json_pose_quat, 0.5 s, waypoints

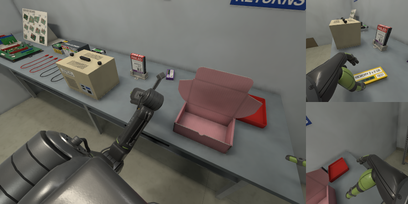R 493 -204 163, 55 65 -53, 76 -65 1, 96, tips 15 -12 123, 24 105 124, 6 106 125, -10 40 66, -22 39 59. L 457 394 73, 55 15 -82, 15 -99 -8, 68, tips 15 -6 125, 24 -88 125, 7 -89 125, -10 -40 66, -21 -39 60. Base. Head 38 45. Camera 85 50 542, 56 44 -70, 61 -79 0
{"right": {"position": [0.493, -0.204, 0.163], "rotation": [0.202, -0.792, -0.370, -0.442], "gripper": 0.096, "thumb": [0.015, -0.012, 0.123], "index": [0.024, 0.105, 0.124], "middle": [0.006, 0.106, 0.125], "ring": [-0.010, 0.040, 0.066], "little": [-0.022, 0.039, 0.059]}, "left": {"position": [0.457, 0.394, 0.073], "rotation": [0.060, -0.952, -0.062, -0.294], "gripper": 0.068, "thumb": [0.015, -0.006, 0.125], "index": [0.024, -0.088, 0.125], "middle": [0.007, -0.089, 0.125], "ring": [-0.010, -0.040, 0.066], "little": [-0.021, -0.039, 0.060]}, "base": [0.000, 0.000, 0.000], "head": [0.660, 0.779]}

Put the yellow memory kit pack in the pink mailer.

{"right": {"index": [0.023, 0.106, 0.124]}, "left": {"position": [0.507, 0.400, 0.016], "rotation": [0.059, -0.951, -0.070, -0.295], "thumb": [0.015, -0.006, 0.124], "index": [0.024, -0.089, 0.125], "little": [-0.022, -0.039, 0.059]}}
